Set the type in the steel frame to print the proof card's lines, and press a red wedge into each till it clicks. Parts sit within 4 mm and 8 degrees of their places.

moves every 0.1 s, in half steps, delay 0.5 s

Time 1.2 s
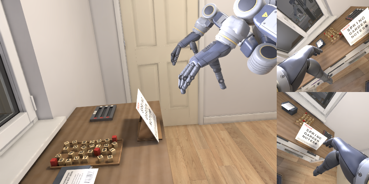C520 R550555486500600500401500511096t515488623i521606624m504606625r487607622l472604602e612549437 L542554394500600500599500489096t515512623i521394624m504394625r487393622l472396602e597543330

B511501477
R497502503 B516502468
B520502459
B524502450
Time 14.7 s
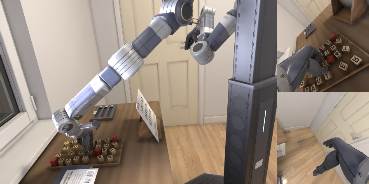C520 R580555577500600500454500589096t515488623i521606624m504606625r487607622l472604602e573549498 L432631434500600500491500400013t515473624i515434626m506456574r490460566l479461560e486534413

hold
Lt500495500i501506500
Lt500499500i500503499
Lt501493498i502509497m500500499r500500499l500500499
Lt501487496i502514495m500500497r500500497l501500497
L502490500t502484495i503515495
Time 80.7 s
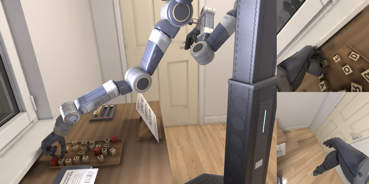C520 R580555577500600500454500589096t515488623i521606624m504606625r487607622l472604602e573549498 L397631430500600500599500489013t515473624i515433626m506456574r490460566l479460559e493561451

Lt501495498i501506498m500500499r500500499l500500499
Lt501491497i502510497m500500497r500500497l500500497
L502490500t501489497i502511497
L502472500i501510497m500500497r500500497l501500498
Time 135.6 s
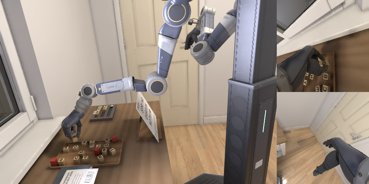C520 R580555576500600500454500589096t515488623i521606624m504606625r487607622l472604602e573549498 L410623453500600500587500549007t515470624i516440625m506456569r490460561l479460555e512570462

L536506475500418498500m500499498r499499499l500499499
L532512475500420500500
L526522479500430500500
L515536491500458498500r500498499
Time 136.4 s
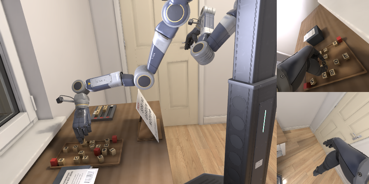C520 R580555577500600500454500589096t515488623i521606624m504606625r487607622l472604602e573549498 L423623443499600500485500599007t515470624i516439625m506455563r490459557l478458551e499564469

hold
hold
L502498500
hold
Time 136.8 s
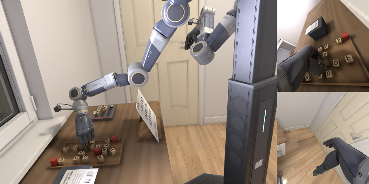C520 R580555577500600500454500589096t515488623i521606624m504606625r487607622l472604602e573549498 L424631442500600500471500596007t515470624i516439625m506455563r490457556l478458551e492560469

hold
Lt501493498i501506498
Lt500499500i500501500
Lt500501500i500499500
Lt500503500i500498500
Li500498500
hold
Li500497500m500501503r500501502l500501501
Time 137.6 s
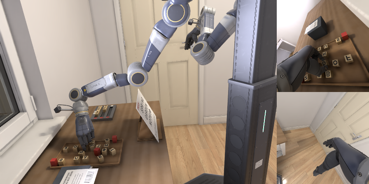C520 R580555577500600500454500589096t515488623i521606624m504606625r487607622l472604602e573549498 L424631442500600500471500596007t515470624i516439625m506455563r490457556l478458551e492559468

Lm500500504r500503504l501503503
L502494500500502500500i499498500m500501508r500502506l501502505
L502482500500510500500r500501503l500501503
L504476500500526500500m500499504r500500502l500500502
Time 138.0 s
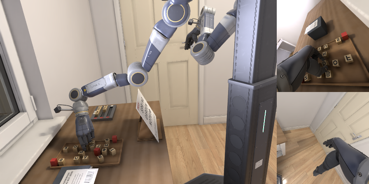C520 R580555577500600500454500589096t515488623i521606624m504606625r487607622l472604602e573549498 L424631442500600500471500596011t515472624i516437625m506455563r490457556l478458551e492559468

L504484500500552500500m500500502r500500502l500500502
L504492500500572500500m500500502
L504494500500580500500m500500502r500500502l501500502
L502496500500580502500m500500502r500500502
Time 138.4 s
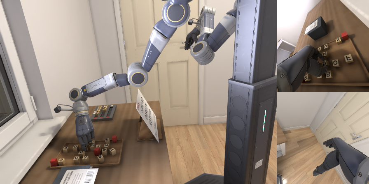C520 R580555577500600500454500589096t515488623i521606624m504606625r487607622l472604602e573549498 L423630442500600500473500596013t515473624i515434625m506456569r490460561l479461555e493560469

L502496498500580502500r500500502l500500502
L504496498500582500500r500500502
L504496500500582500500l500500501
L502496500500580500500
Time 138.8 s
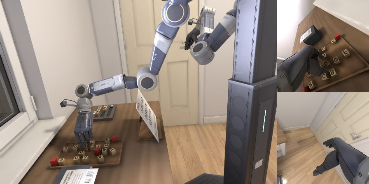C520 R580555577500600500454500589096t515488623i521606624m504606625r487607622l472604602e573549498 L424627442501600500515500599013t515473624i515433626m506456572r490460563l478461557e509569466

L502496498500580502500
L504496496500578502500
L504496496500576500500
L504496498500574500500e486498483
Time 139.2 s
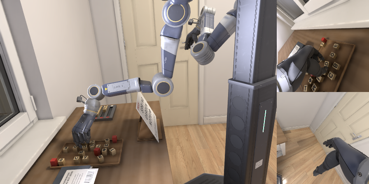C520 R580555576500600500454500589096t515488623i521606624m504606625r487607622l472604602e573549498 L424627442501600500569500572013t515473624i515433626m506456574r490460566l478461559e523573461

L506498497500578500500
L506498497500580500500
L504498498502582500500
L504498498502582500500
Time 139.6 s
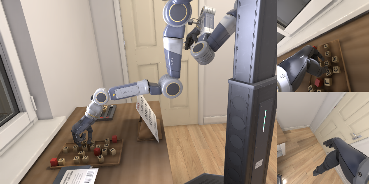C520 R580555577500600500454500589096t515488623i521606624m504606625r487607622l472604602e573549498 L424626442500600500598500521013t515473624i515433626m506456574r490460566l479461560e526574458

L506498497500582500500
L506498497500582500500
L504500498500582500500
L504500498500576500500
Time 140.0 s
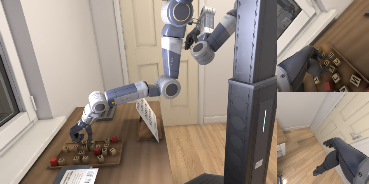C520 R580555577500600500454500589096t515488623i521606624m504606625r487607622l472604602e573549498 L425626442500600499593500464013t515473624i515433626m506456574r490460566l479461560e519572454

L504498498500548500500
hold
L504498500500502500500
hold
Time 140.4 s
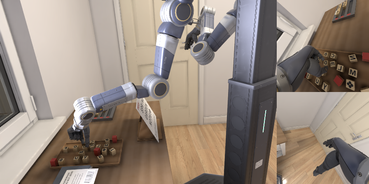C520 R580555577500600500454500589096t515488623i521606624m504606625r487607622l472604602e573549498 L425626442500600500555500416013t515473624i515433626m506456574r490460566l479461560e504566446

hold
L498500502500500500500
L494502505500502500500
L494504505500504500500
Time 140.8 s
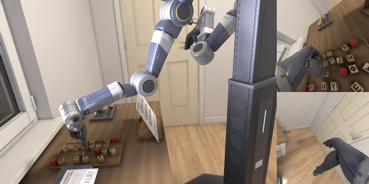C520 R580555576500600500454500589096t515488623i521606624m504606625r487607622l472604602e573549498 L425626441500600500528500404013t515473624i515433626m506456574r490460566l479461560e498563443

L494504505
L498506502
L502508500
L502508498
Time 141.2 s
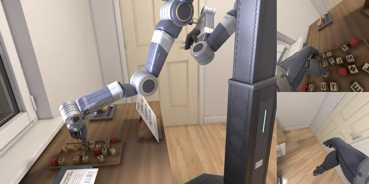C520 R580555577500600500454500589096t515488623i521606624m504606625r487607622l472604602e573549498 L425626442500600500528500404013t515473624i515433626m506456574r490460566l479461560e498563443

L502510500
L502510500
L502508500
L502504500
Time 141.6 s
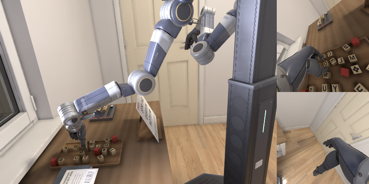C520 R580555577500600500454500589096t515488623i521606624m504606625r487607622l472604602e573549498 L423628443500600500526500404013t515473624i515433626m506456574r490460566l479461560e496561442

hold
hold
hold
Lt500498501i500504500
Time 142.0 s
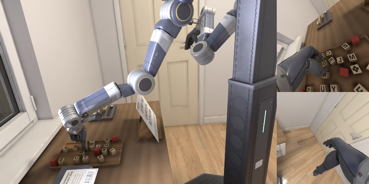C520 R580555577500600500454500589096t515488623i521606624m504606625r487607622l472604602e573549498 L423631443500600500527500404013t515473624i515433626m506456574r490460566l479461560e495561442

Lt500496500i501506500
Lt500496500
Lt500495500i500504500
Lt500496499i500505499
Lt501490497i502511496m500500497r500500497l500499498
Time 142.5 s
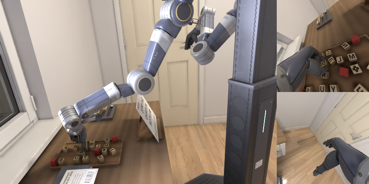C520 R580555577500600500454500589096t515488623i521606624m504606625r487607622l472604602e573549498 L423631443500600500527500404012t515473624i515434626m506456574r490460566l479461560e495561442

L504496500t502485495i503516494l501500497
L502478500500498500500t501485495m500500497r500500497l501499497
L502458502500494500500t501484495i502515495m500500497r500500497l501499497
L504440526500482502500m500500497r500500497
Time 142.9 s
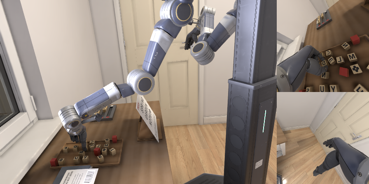C520 R580555577500600500454500589096t515488623i521606624m504606625r487607622l472604602e573549498 L423631443500600500527500404008t515470625i515438626m506456574r490460566l479461560e495561442

L507432556500468504500m500500497r500500497l500500498
L510448589501460506500t502484495m500500497r500500497l500500498
L513474615503456506500
L514492627503454506500m500500497r500499497l500499498
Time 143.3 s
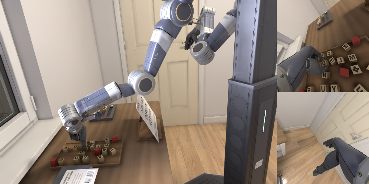C520 R580555576500600500454500589096t515488623i521606624m504606625r487607622l472604602e573549498 L423627443500600500529500404006t515469624i516440625m506456570r490460562l479460556e497562443

L512498627503452506500
L512500627505452508500
L514498627505452508500m500499498r499499499l500499499
L514498623505454508500
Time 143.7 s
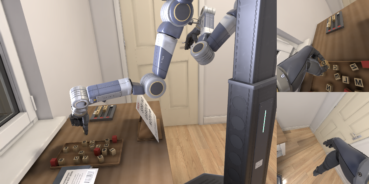C520 R580555577500600500454500589096t515488623i521606624m504606625r487607622l472604602e573549498 L425617457497600499550501413006t515469624i516439625m507456567r490460559l479460553e507569451

L511498619507456507500
L511498617507458505500
L511498615507458505500
L511502614507456505500e459490534
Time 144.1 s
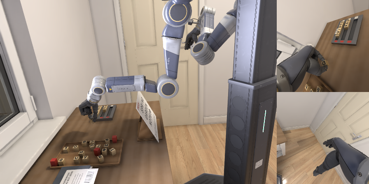C520 R580555577500600500454500589096t515488623i521606624m504606625r487607622l472604602e573549498 L427617485493600499577505437006t515469624i516439625m507456564r490459557l478459552e523574458

L512510611507456505500
L509518592507462505500
L507530558505474506500
L504530524502484504500
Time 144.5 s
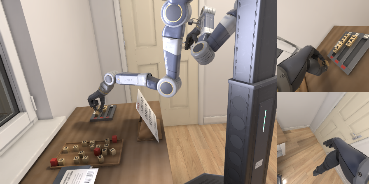C520 R580555577500600500454500589096t515488623i521606624m504606625r487607622l472604602e573549498 L429617515489599500594511468007t515469624i516439625m507455563r490458556l478458551e524574463

L503514506
hold
L502498498
hold
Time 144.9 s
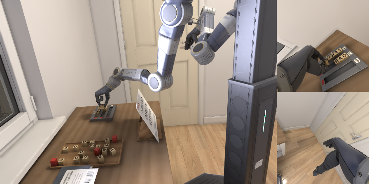C520 R580555577500600500454500589096t515488623i521606624m504606625r487607622l472604602e573549498 L430620533485599500599515493007t515469624i516439625m507455563r490458556l478458551e517571471

hold
hold
L502502500502498500500
L502506502502496500500
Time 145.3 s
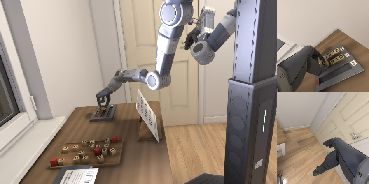C520 R580555576500600500454500589096t515488623i521606624m504606625r487607622l472604602e573549498 L430624535484599500599516498007t515469624i516439625m507455563r490458556l478458551e515570474

L502508502500496500500
L502508502
L502510502
L502508502
L502506500
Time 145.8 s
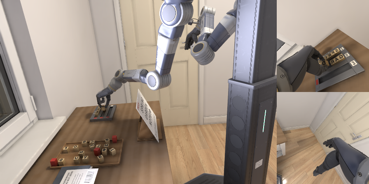C520 R580555577500600500454500589096t515488623i521606624m504606625r487607622l472604602e573549498 L430624535485599500599515499007t515469624i516439625m507455563r490458556l478458551e515570474

L504504498
L506502497
L506502499502500496500
L500504500501500488500
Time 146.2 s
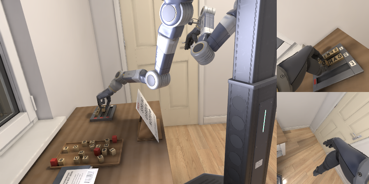C520 R580555577500600500454500589096t515488623i521606624m504606625r487607622l472604602e573549498 L430627536485599500599515500007t515469624i516439625m507455563r490458556l478458551e515569475

L496506500498500482500
L494508501498500480500
L496506502501500484500
L499502506501500492500
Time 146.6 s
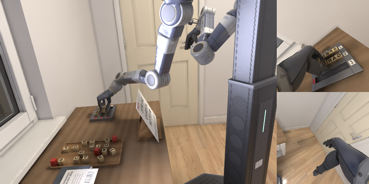C520 R580555577500600500454500589096t515488623i521606624m504606625r487607622l472604602e573549498 L430628536485599500599515500007t515469624i516439625m507455563r490458556l478458551e515569475

L501502506
hold
hold
L502502502
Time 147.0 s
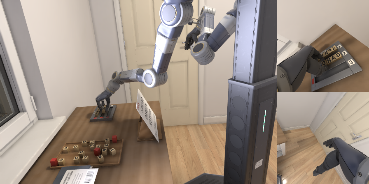C520 R580555577500600500454500589096t515488623i521606624m504606625r487607622l472604602e573549498 L430630536496600499600504500006t515469624i516439625m507455563r490458556l478458551e511567478

hold
L502498500
hold
hold
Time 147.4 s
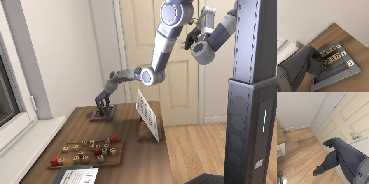C520 R580555576500600500454500589096t515488623i521606624m504606625r487607622l472604602e573549498 L429630537500600500600500500006t515469624i515439625m507455563r490458556l478458551e509566479

hold
hold
L502498500t503485496r500499499
hold
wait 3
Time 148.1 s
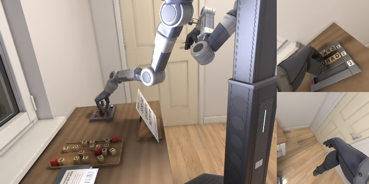C520 R580555577500600500454500589096t515488623i521606624m504606625r487607622l472604602e573549498 L429630537500600500600500500006t515469624i515439625m507455563r490458556l478458551e509566479

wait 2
Lt502486496i502514495
Lt501494498i501506498
Lt500501500i500499500
Lt500502500i500498500
Lt500503500i500497500
Lt501503500i500497500
hold
L502498498t500501500i499497500
L502498498i500496500
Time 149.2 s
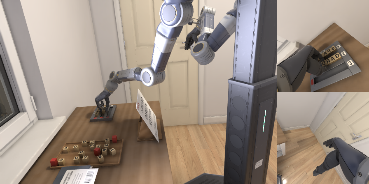C520 R580555577500600500454500589096t515488623i521606624m504606625r487607622l472604602e573549498 L429630537500600500600500500009t515471624i515438626m507455563r490457556l478458551e509566479

L502486498500498500500i500496500
L502468496i499496501
L503454472500494500500i499499501
L506450433500490500500m500501504r500500503l501502502
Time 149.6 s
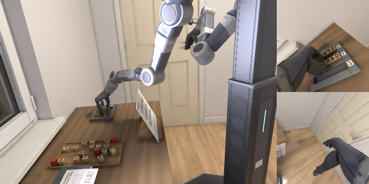C520 R580555577500600500454500589096t515488623i521606624m504606625r487607622l472604602e573549498 L430630537500600500600500500013t516473624i515436625m507455563r490457556l478458551e509566479

L507464401500488500500i500501500r500501503l500501503
L505482383500486500500m500501508r500502507l501502506
L504496375498484500500m500500505r500501504l500501504
L504500375498486500500t500499500m500499504
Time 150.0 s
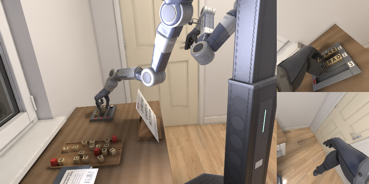C520 R580555577500600500454500589096t515488623i521606624m504606625r487607622l472604602e573549498 L430624535500600500600500503015t515473624i515432626m507455563r490457556l478458551e511567478

L507500377500486500500m500500502r500500502l500500502
L506498375500486500500m499500502
L506498375500486500500m499500502r500500502
L504498375500484500500m500500502r500500502l501500501
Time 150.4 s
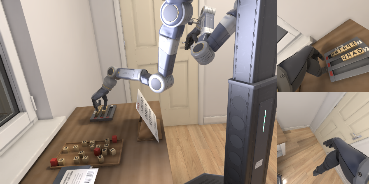C520 R580555576500600500454500589096t515488623i521606624m504606625r487607622l472604602e573549498 L430620511500600500599500513014t515474624i515433626m507457570r490459562l478460556e521572467

L504498375498484500500m500500502
L506498375498486500500l501500501
L505504381500486500500r500501501
L506514389500486500500
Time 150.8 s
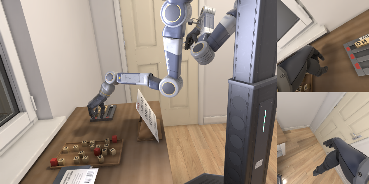C520 R580555577500600500454500589096t515488623i521606624m504606625r487607622l472604602e573549498 L431620487500600500598500522013t515473624i515433626m506456572r490459564l478461558e528574461

L505524419500490500500
L504534457500494500500
L502526484
L503510494
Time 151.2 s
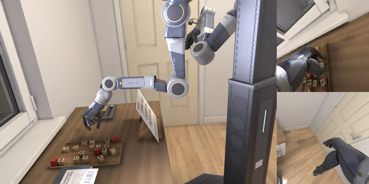C520 R580555577500600500454500589096t515488623i521606624m504606625r487607622l472604602e573549498 L432620460500600500595500533013t515473624i515433626m506456574r490459565l479461559e534575459

hold
hold
hold
L500500498
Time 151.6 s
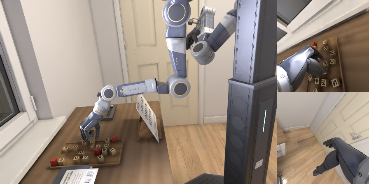C520 R580555576500600500454500589096t515488623i521606624m504606625r487607622l472604602e573549498 L432626445500600501592499539013t515473624i515433626m506456574r490460566l479461560e535575459

L495502494
L493502493
L495502492498498500500
L499506494
L500508498
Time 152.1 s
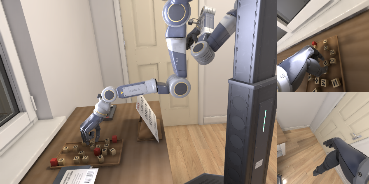C520 R580555577500600500454500589096t515488623i521606624m504606625r487607622l472604602e573549498 L432627445500600500592500539013t515473624i515433626m506456574r490460566l479461560e535575459

L502508500
L502510500
L502512500
L502510500
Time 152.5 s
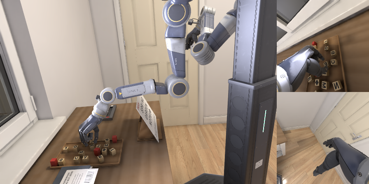C520 R580555577500600500454500589096t515488623i521606624m504606625r487607622l472604602e573549498 L431627443500600499592500540013t515473624i515433626m506456574r490460566l479461560e533575459

L502506500
hold
hold
Li500503499
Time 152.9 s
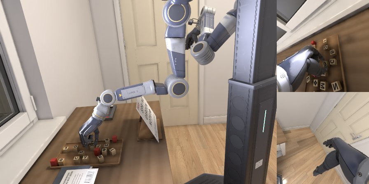C520 R580555577500600500454500589096t515488623i521606624m504606625r487607622l472604602e573549498 L431630443500600499592500540013t515473624i515433626m506456574r490460566l479461560e533574459

Lt500495500i501507500
hold
hold
Li500505498
Lt500491497i501510496m500500498r500499498l500500498
